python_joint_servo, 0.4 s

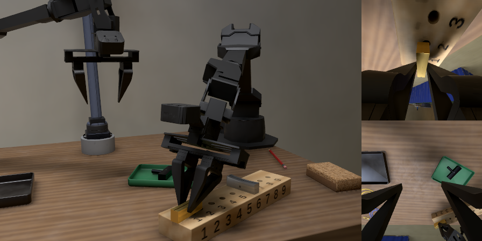R joints 62 37 41 3 105 60, 289 -14 197, -6 -1 -100, -4 100 -1, 66. L joints 34 44 59 17 50 -32, 562 73 56, 26 -44 -86, 85 52 -1, 15. Camera 1049 -109 292, -92 33 -19, 34 94 -1
right.servo_j([1.085, 0.638, 0.709, 0.052, 1.837, 1.055])
right.gripper.move(0.066)
left.servo_j([0.600, 0.776, 1.029, 0.288, 0.867, -0.551])
left.gripper.move(0.015)

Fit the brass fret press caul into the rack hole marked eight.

left.servo_j([0.600, 0.776, 1.009, 0.280, 0.892, -0.540])
left.gripper.move(0.005)
